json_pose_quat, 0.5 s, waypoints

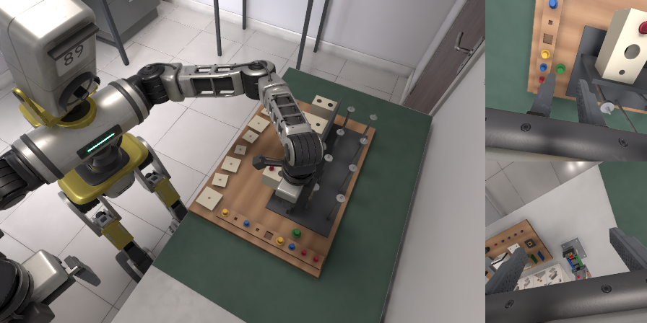R 420 -240 370, 0 0 -100, 0 100 0, 110. L 532 228 199, 0 0 -100, -24 97 0, 28. Base. Camera 671 -102 877, -37 41 -83, 74 67 0
{"right": {"position": [0.420, -0.240, 0.370], "rotation": [0.000, 0.000, 1.000, 0.000], "gripper": 0.110}, "left": {"position": [0.532, 0.228, 0.199], "rotation": [0.001, -0.119, 0.993, 0.001], "gripper": 0.028}, "base": [0.000, 0.000, 0.000]}

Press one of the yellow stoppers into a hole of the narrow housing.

{"left": {"position": [0.558, 0.186, 0.076], "rotation": [0.003, -0.119, 0.993, 0.000]}}
